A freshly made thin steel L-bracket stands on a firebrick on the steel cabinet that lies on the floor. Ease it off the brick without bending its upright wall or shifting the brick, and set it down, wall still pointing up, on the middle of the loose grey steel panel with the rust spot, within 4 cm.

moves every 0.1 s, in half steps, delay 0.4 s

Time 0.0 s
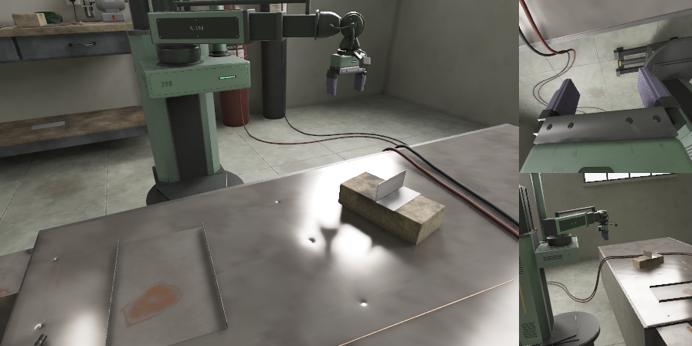C528 R565563500500600500408500462094e541514505

hold
R504500489500506500500
R510500474500514500500
R518500457500524500500
R525500445500532500500
R527500437500534500500
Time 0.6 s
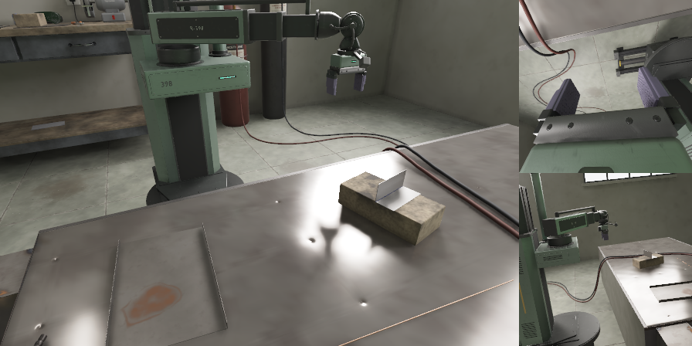C528 R566563499500600500407500464094e542514505

R527500437500534500500
R527500437500536500500
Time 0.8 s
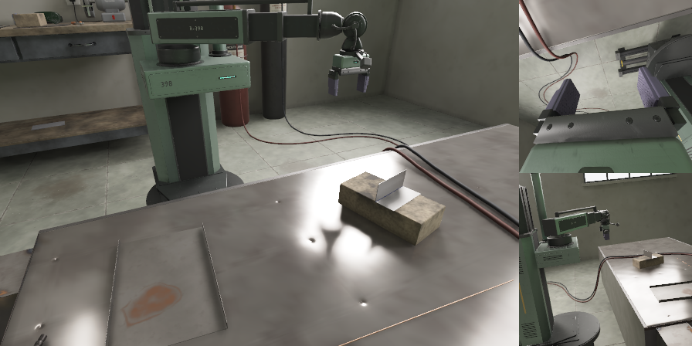C528 R568563494500600500404500472094e544514501

R527500437498536499500
R527500437498534499500
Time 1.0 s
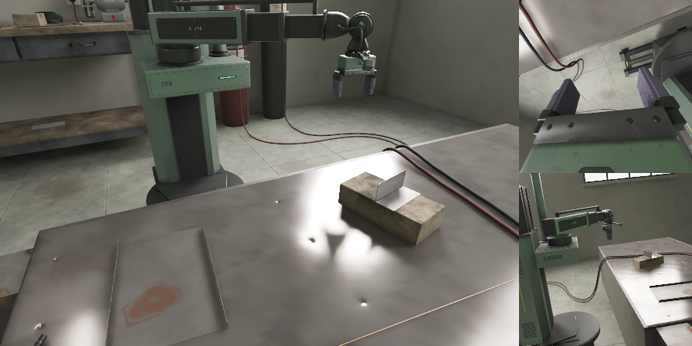C528 R571563487500600500401500485094e547514495

R527500437500534500500
R526500439500534500500
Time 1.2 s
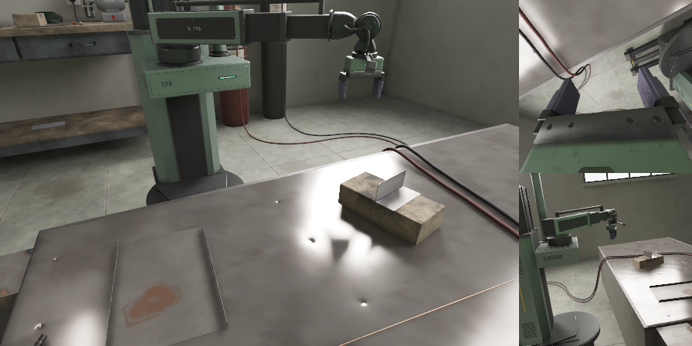C528 R574563480500600501400500499094e550514488

R525500436498536499500
R527500437498536499500
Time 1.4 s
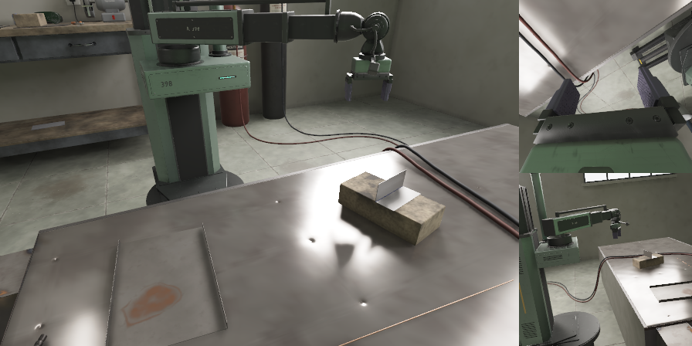C528 R577563473500600500401500513094e553514482

R527500437500534500500
R527500437500534500500
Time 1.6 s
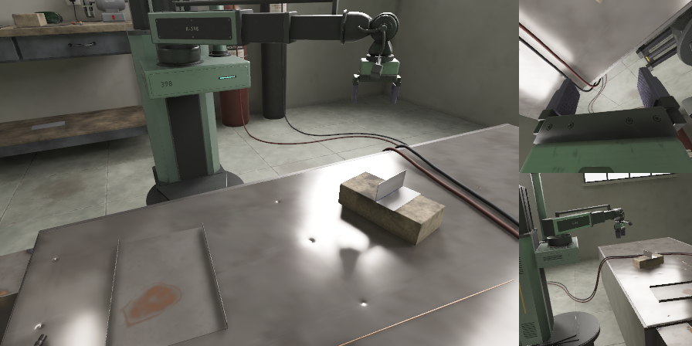C528 R580563466500600501403500526094e557514476

R527500437500534500500
R526500439500534500500
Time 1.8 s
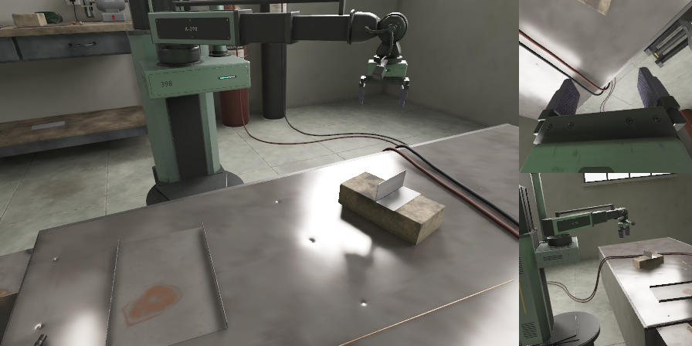C528 R583563459500600500408500539094e560514470

R527500437498536499500
R525500441497532501500
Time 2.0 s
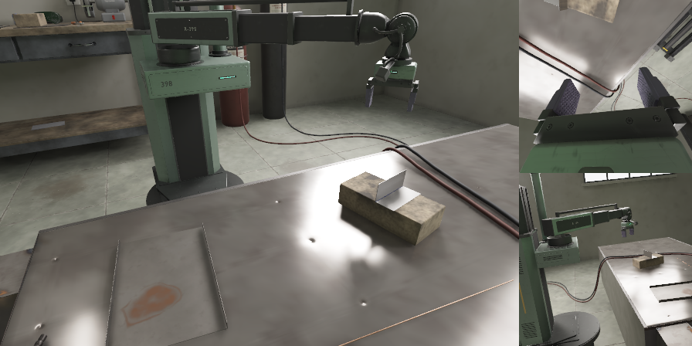C528 R586563452500600500414500551094e563514463

R521500447499528502500
R516500461500522500500
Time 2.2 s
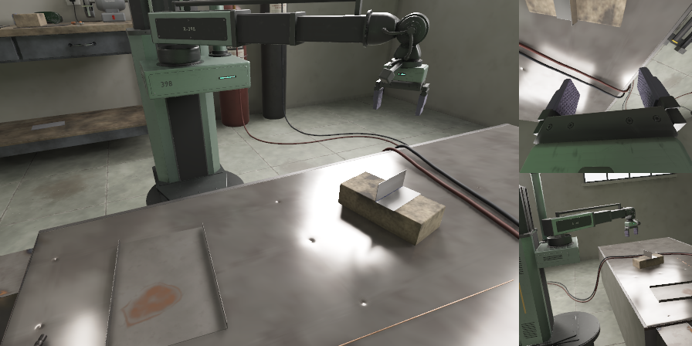C528 R589563445500600501422500562094e567514456

R512500475500514500500
R506500485500508500500
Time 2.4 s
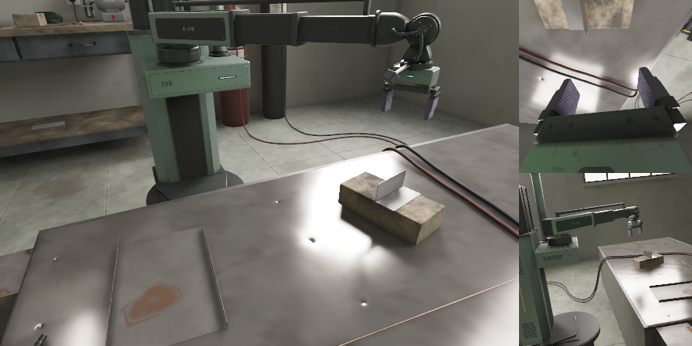C528 R591563438500600500431500572094e570514451

hold
hold
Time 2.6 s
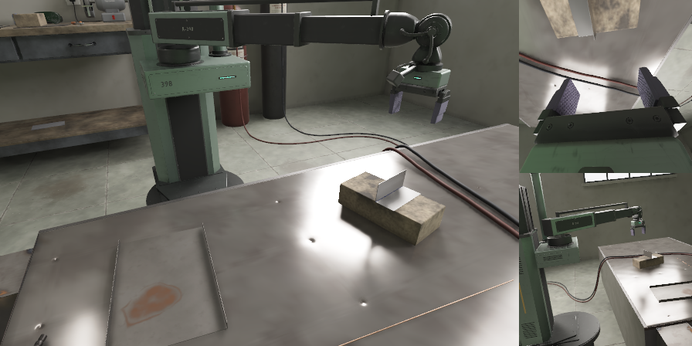C528 R593563433499600500437500578094e572514446

hold
R500504500
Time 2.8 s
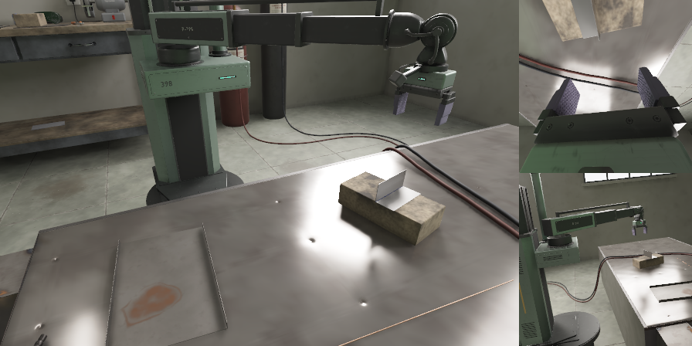C528 R594563432499600500440499580094e573514444

R500512500e500512500
R500524500e500524500
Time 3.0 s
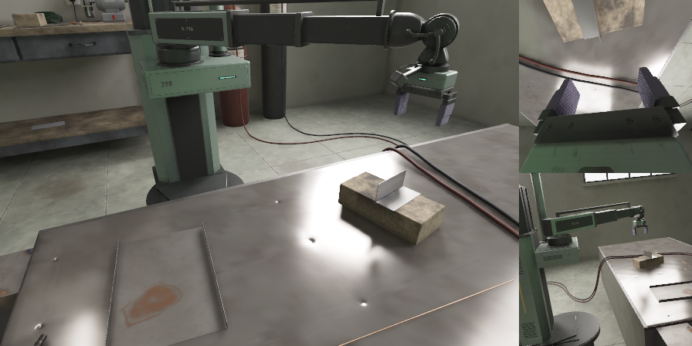C528 R594563431499600500440499580094e573514444

R500538500e500534500
R500548500e500542500
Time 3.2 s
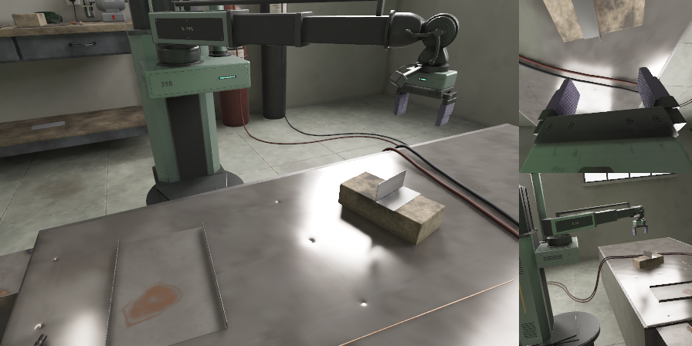C528 R594563432499600500440499580094e573514444

R500556500e500544500
R500556500e500542500
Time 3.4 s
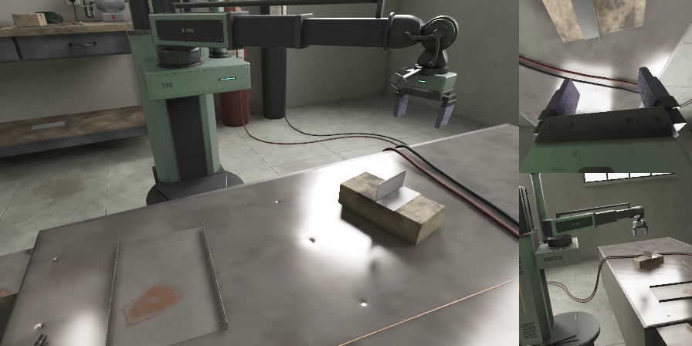C528 R594566432500600500440500580094e573517444

R500556500e500542500
R500554500e500542500
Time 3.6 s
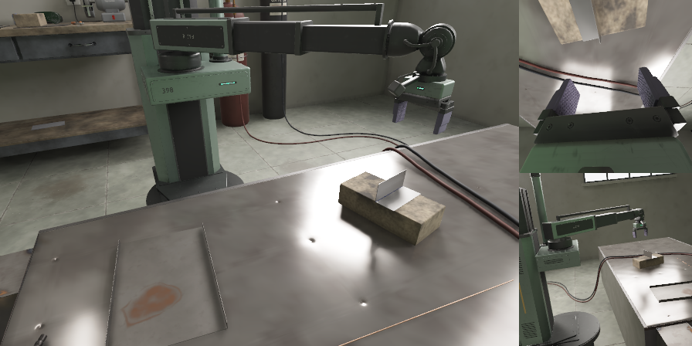C528 R594571432499600500440500580094e573522444

R500556500e500542500
R500554500e500542500
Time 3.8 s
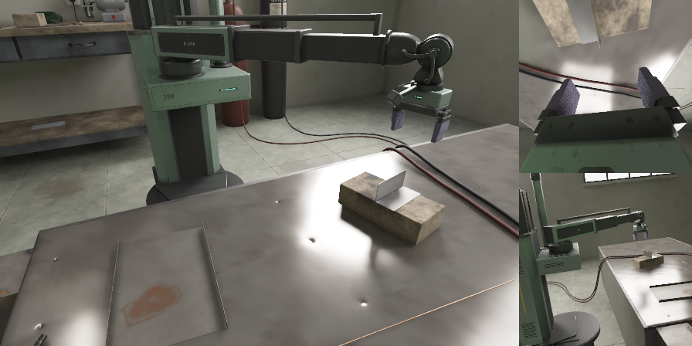C528 R594576432500600500440500580094e573527444

R500556500e500542500
R500556500e500542500
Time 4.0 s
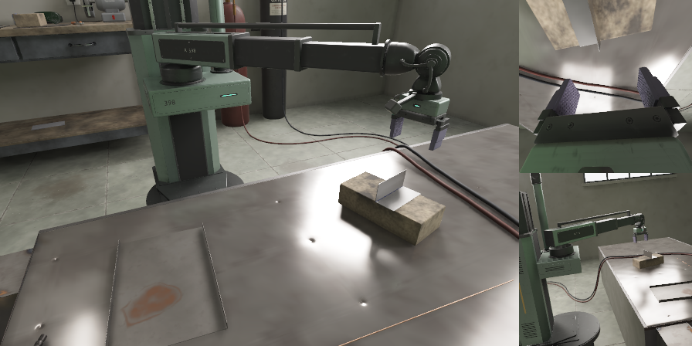C528 R594581432500600500440500580094e573532444

R500556500e500542500
R501554498e500542500
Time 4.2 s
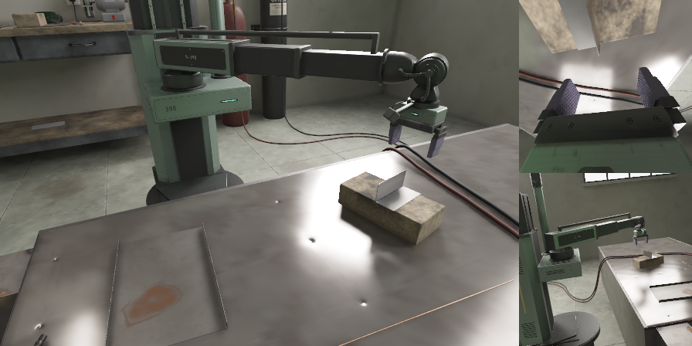C528 R594586432500600500440500580094e573537444

R500556500e500542500
R500552500e499542502
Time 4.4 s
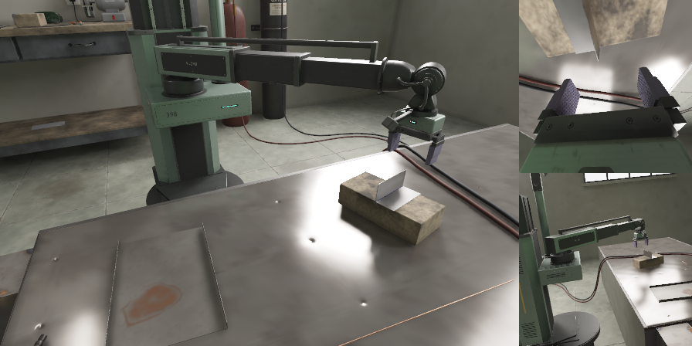C528 R594591432500600500440500580094e573542444

R502544501e499542502
R500530500e499530502
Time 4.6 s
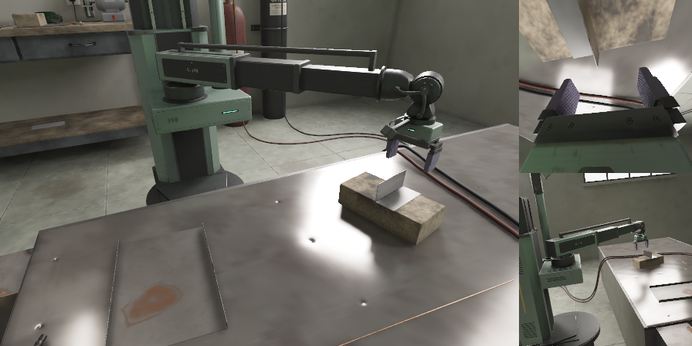C528 R594596431500600500440500580094e573547444

R500510500
hold
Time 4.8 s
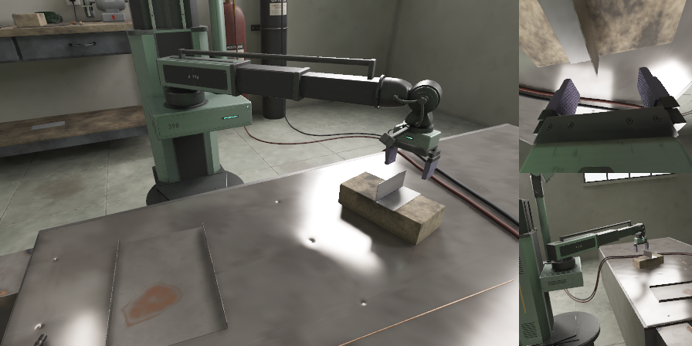C528 R594601431500600500440500580094e573552444

hold
hold
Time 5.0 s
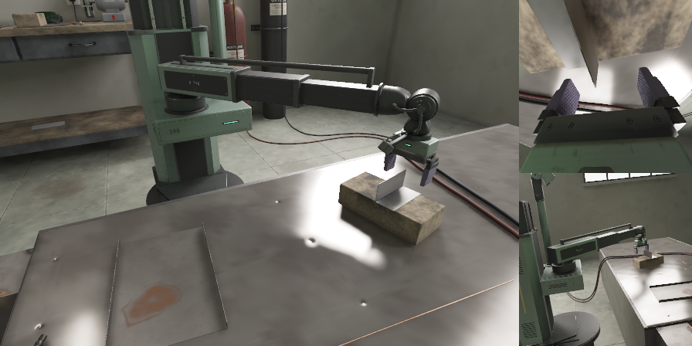C528 R594604432499600500440499580094e573556444

R487500486500500500484
R471500470500500500460
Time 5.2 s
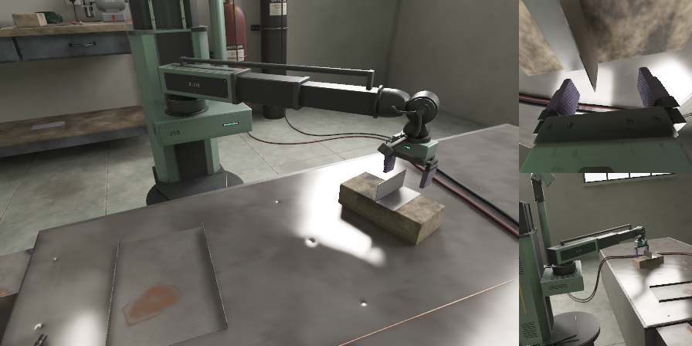C528 R594604431499600500440500580094e573556444

R460500461
R456500461500500500460
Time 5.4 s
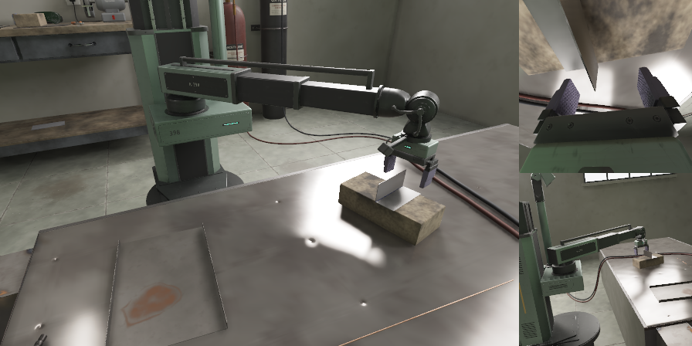C528 R594604431499600500440500580094e573556444

R455500462500500500460
R459500467498500499460
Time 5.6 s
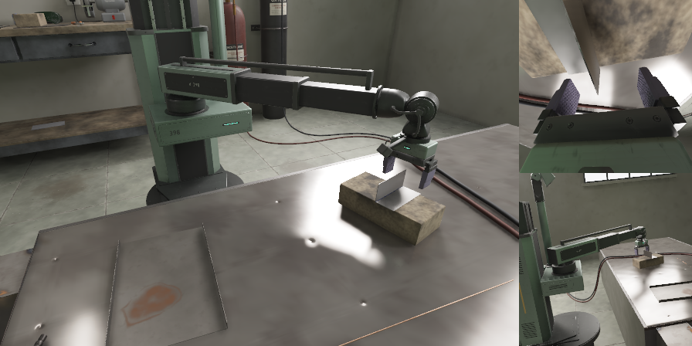C528 R591604428500600500440499580086e570556441

R468500475498500499471
R479500484
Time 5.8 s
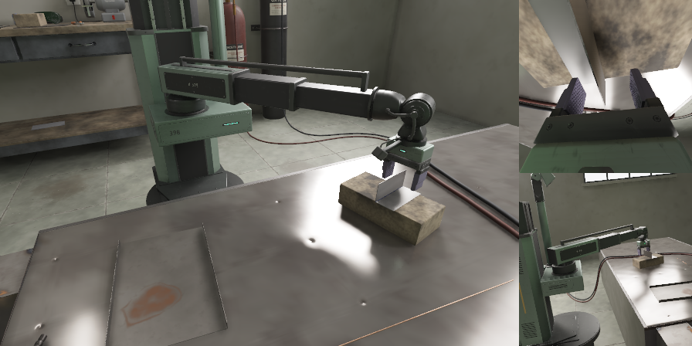C528 R586604424500600500440499580057e566556438

R489500491
hold
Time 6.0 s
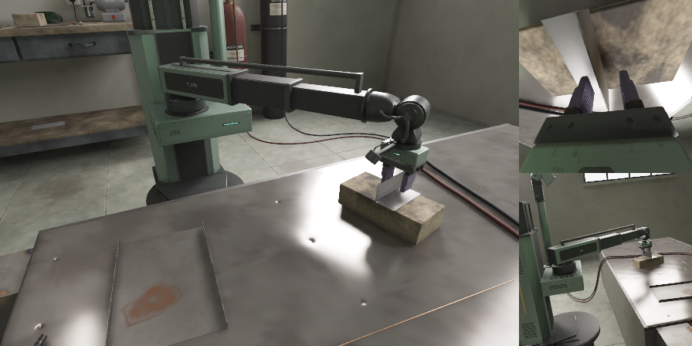C528 R582604420500600500440500580028e561556435

hold
R502500501500500500486
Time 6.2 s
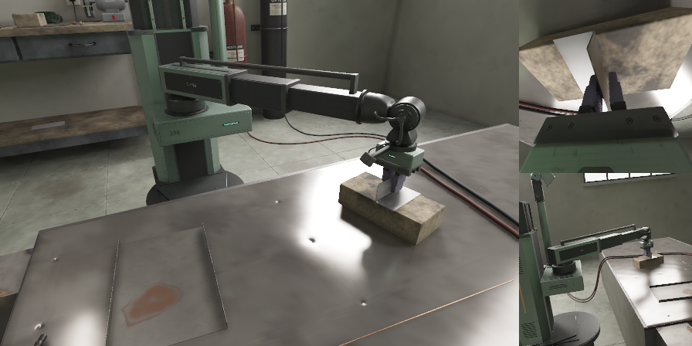C528 R579604418500600500440500580014e559556433

hold
R500500500
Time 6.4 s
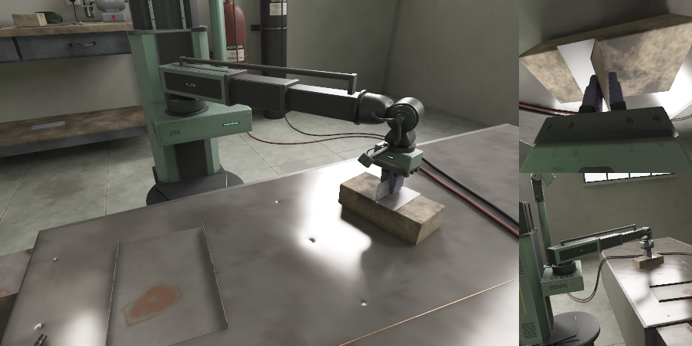C528 R579604418500600500440500580014e559556433

hold
hold
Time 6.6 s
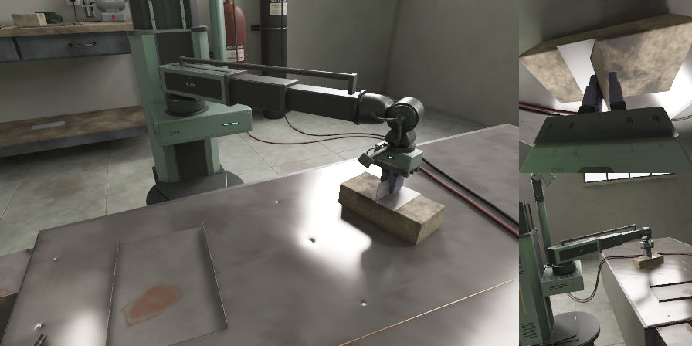C528 R579604418500600500440500580001e559556433

hold
R500496500
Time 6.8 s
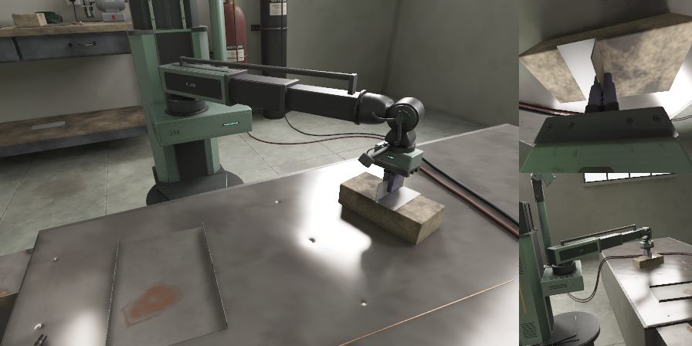C528 R579604418500600500440500580001e559556433

R500482500e501482498
R500468500e501468498
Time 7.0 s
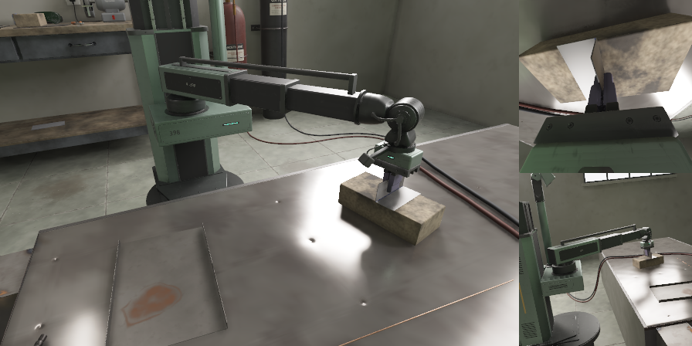C528 R579604418500600500440500580001e559556433

R500462500e501464498
R500470500e501470498
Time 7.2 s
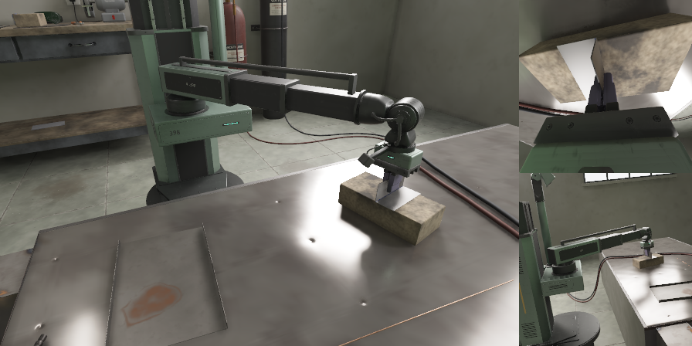C528 R579604418500600500440500580001e559555433

R500486500
hold
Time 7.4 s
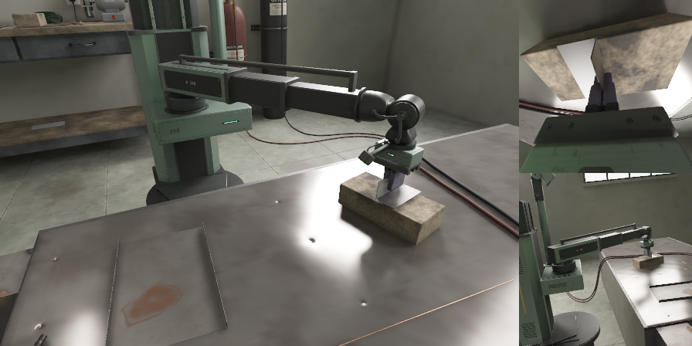C528 R579601418500600500440500580001e559552433

hold
hold
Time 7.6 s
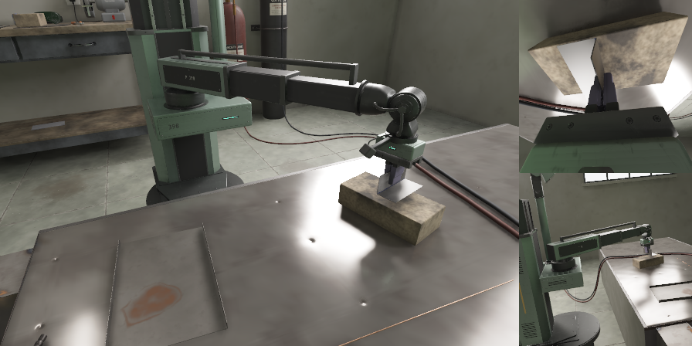C528 R579597418500600500440500580001e559548433

hold
R475498491
